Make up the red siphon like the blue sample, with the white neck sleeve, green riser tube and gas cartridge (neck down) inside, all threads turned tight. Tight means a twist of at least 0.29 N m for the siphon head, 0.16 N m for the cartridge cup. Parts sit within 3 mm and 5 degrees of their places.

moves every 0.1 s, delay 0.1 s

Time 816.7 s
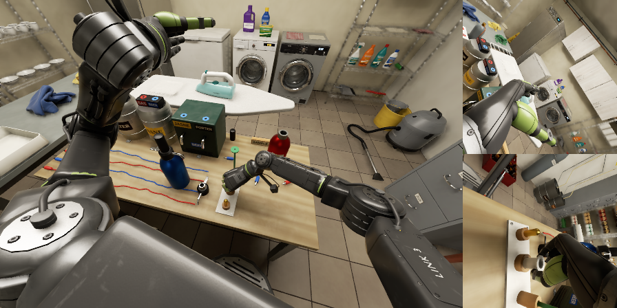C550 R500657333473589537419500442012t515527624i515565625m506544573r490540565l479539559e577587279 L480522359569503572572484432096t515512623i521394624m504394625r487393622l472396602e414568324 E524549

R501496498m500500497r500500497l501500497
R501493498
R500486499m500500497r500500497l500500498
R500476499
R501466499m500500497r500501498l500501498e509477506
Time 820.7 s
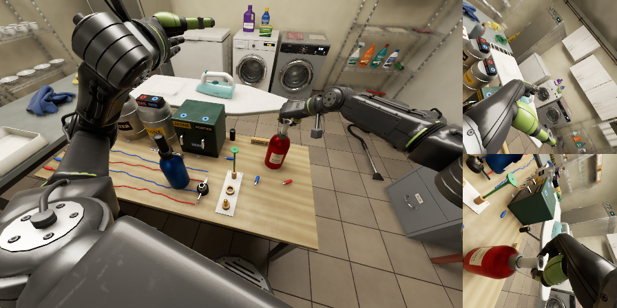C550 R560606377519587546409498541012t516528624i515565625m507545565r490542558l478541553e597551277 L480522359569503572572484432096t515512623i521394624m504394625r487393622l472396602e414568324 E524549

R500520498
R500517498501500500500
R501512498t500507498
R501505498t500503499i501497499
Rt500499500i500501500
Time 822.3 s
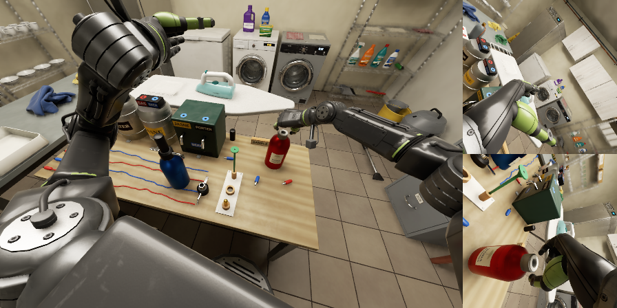C550 R560615377519587546409498541030t515516624i515578625m506544573r490542564l478539559e597558277 L480522359569503572572484432096t515512623i521394624m504394625r487393622l472396602e414568324 E524549

Rr500499501
hold
Rt500497501i500505500m500500502
Rt500483501i501521497m499504513r500500507l501499503
Rt499466495i503538490m497532537r498512533l500502522
Rt500456485i505544483m497564537r496552549l496528543
Rt500464481i505530486m499578519r496579535l490569534
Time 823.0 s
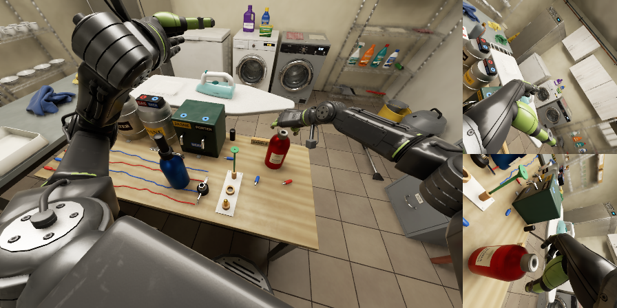C550 R560615377519587546409498541074t515492624i517606620m504558602r489544586l479538573e597558277 L480522359569503572572484432096t515512623i521394624m504394625r487393622l472396602e414568324 E524549

Rt497480486i503517490m500555500r498576507l488580505
Rt500493493r502539493l493556485
Rt501498497m500510495r502516492l501522484
Rm500506497r501508496l502508491
R501495499l501505494e498494501
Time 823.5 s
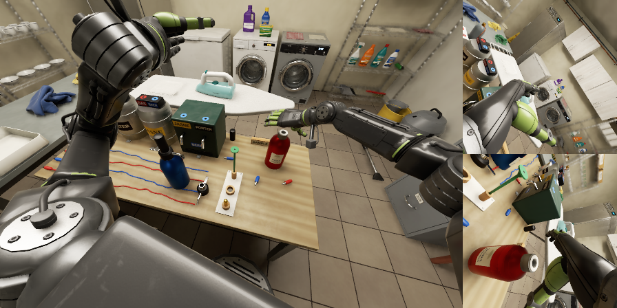C550 R560615377519587546409498541096t515464606i521630607m504628609r488626607l469621588e597558277 L480522359569503572572484432096t515512623i521394624m504394625r487393622l472396602e414568324 E524549

R501490499e498492502
R500482498
R500476497
R500475498
R500481498
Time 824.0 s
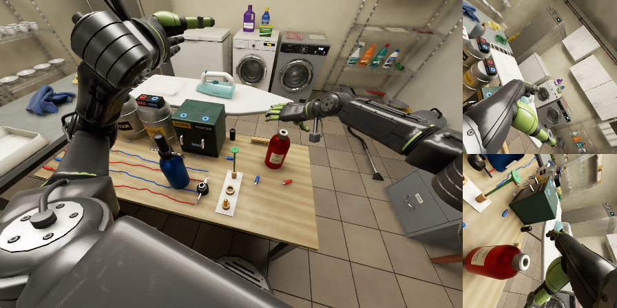C550 R560607377519586546409498541096t516464606i521630607m504630608r487631605l469625583e598553277 L480521359569503572572484432096t515512623i521394624m504394625r487393622l472396602e414568324 E524549

R501489498
R501495499
hold
hold
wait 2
B500499501
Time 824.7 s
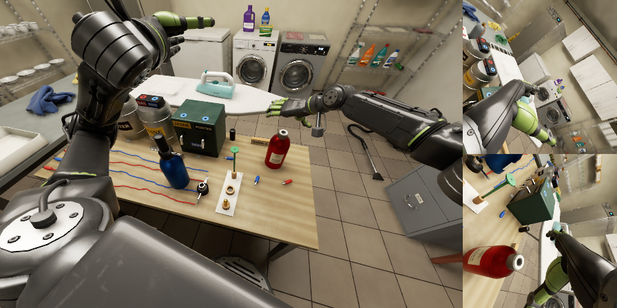C550 R560603377519587546409498541096t516464606i521630607m504630608r487631605l469625583e598550277 L480521359569503572572484432096t515512623i521394624m504394625r487393622l472396602e414568324 E524549

B499495503
B498488508
R502498497500500500500 B498480514
R503498496 B497472520
B496464524
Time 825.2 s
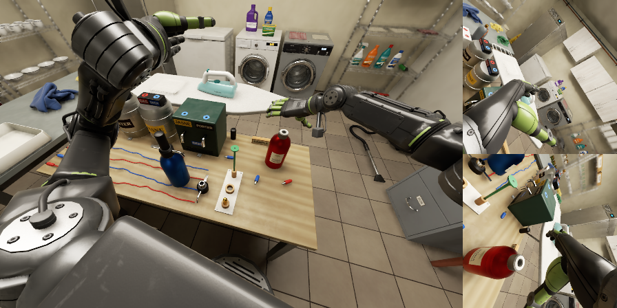C550 R560603377519587546409499541096t516464606i521630607m504630608r487631605l469625583e599550276 L480522359569503572572484432096t515512623i521394624m504394625r487393622l472396602e416568323 E524549

B496458529
B495452533
L500499499 B495447537
B495442540
B495438542
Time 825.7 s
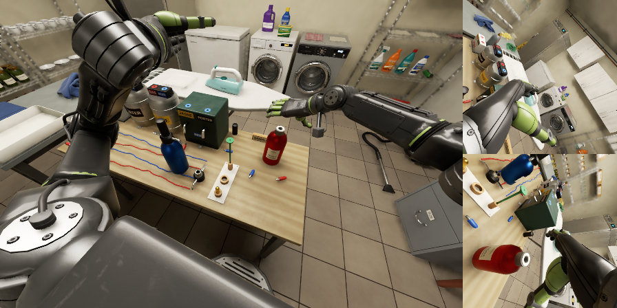C550 R560603377519587546409498541096t516464606i521630607m504630608r487631605l469625583e598550276 L480521359569503572572484432096t515512623i521394624m504394625r487393622l472396602e415568324 E524549

B494435544
B494432546
B494431548
B494431548
B494431548
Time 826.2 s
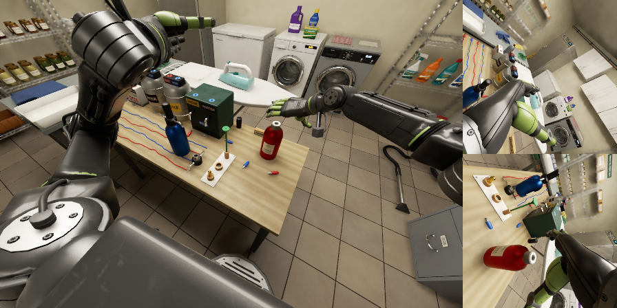C550 R560603377519587546409498541096t516464606i521630607m504630608r487631605l469625583e598550277 L480521359569503572572484432096t515512623i521394624m504394625r487393622l472396602e415568324 E524549

B494432547
B494434546
B494437543
B495441541
B495446538
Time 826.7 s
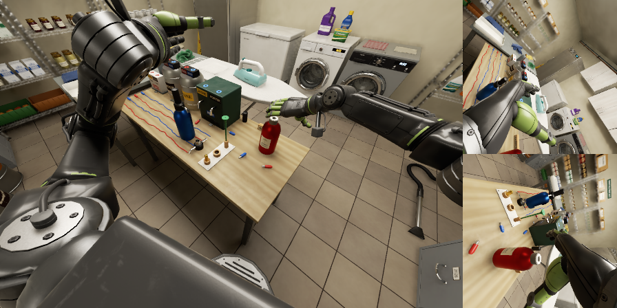C550 R560603377519587546409498541096t516464606i521630607m504630608r487631605l469625583e597550277 L480521359569503572572484432096t515512623i521394624m504394625r487393622l472396602e414568324 E524549

B495451534
B495456529
B496463525
B497470521
B498478516
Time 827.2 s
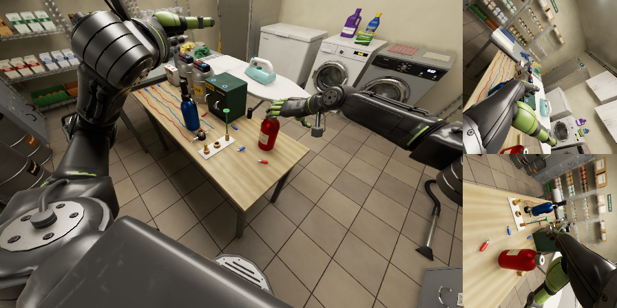C549 R559603377519587546409498541096t516464606i521630607m504630608r487631605l469625583e597550277 L480521359569503572572484432096t515512623i521394624m504394625r487393622l472396602e413568324 E524549

B498485510
B499493505
B502497503
B507495505
B512489510
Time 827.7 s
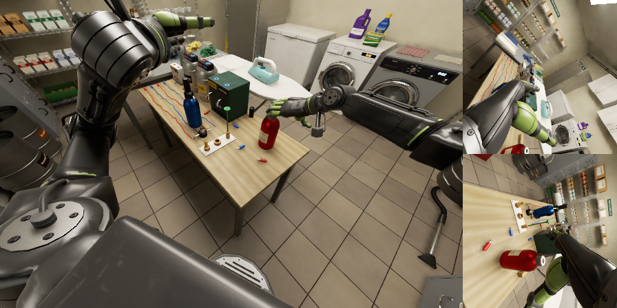C549 R560603377519587546409498541096t516464606i521630607m504630608r487631605l469625583e597550277 L480521359569503572572484432096t515512623i521394624m504394625r487393622l472396602e414568324 E524549

B518484516
B524479521
B530474525
B535469529
B539466533
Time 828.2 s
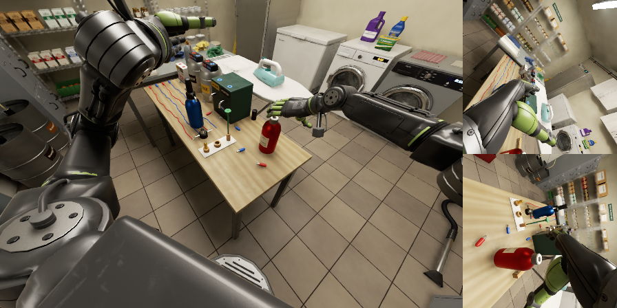C549 R561603377519587546409498541096t516464606i521630607m504630608r487631605l469625583e598551277 L481521359569503572572484432096t515512623i521394624m504394625r487393622l472396602e415568325 E524549

B543464537
B547461540
B550459542
B552457543
B554455545
